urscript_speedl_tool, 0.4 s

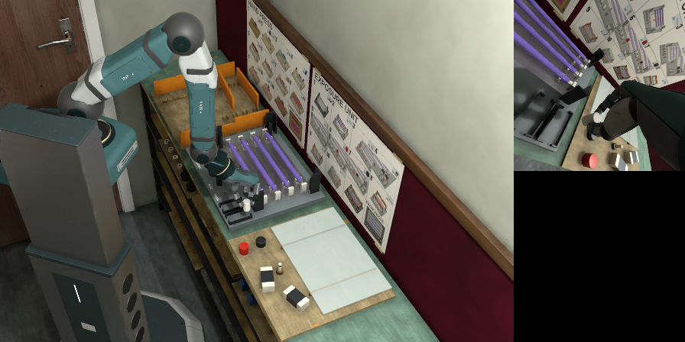R -25 1291 1249, 4 98 -18, 97 0 23, 7, tips 16 30 124, 16 61 125, 7 44 63. Base. Camera 2225, 0 68 73, 100 0 0

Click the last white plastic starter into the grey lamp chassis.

speedl(in_tool([0.226, -0.056, -0.040, -0.09, 0.01, -0.55]), a=5)
rq_move(255)
set_thumb([0.000, 0.000, 0.000])
set_index([0.000, 0.000, 0.000])
set_middle([0.000, 0.000, 0.000])
set_base([0.000, 0.000, 0.000])
